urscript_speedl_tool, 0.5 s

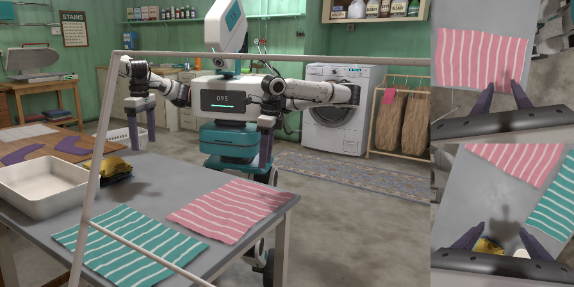R -258 365 1182, 1 100 -1, -35 0 -94, 100. L 161 413 1103, -7 100 3, 39 0 92, 48. Base. Camera 553, 0 30 95, 100 1 0

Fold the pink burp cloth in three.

speedl(in_tool([0.173, -0.088, 0.050, 0.00, 0.11, 0.17]), a=5) # right
rq_move(121) # right
speedl(in_tool([-0.049, 0.030, 0.020, -0.01, -0.06, 0.14]), a=5) # left
rq_move(165) # left
set_base([0.000, 0.000, 0.000])
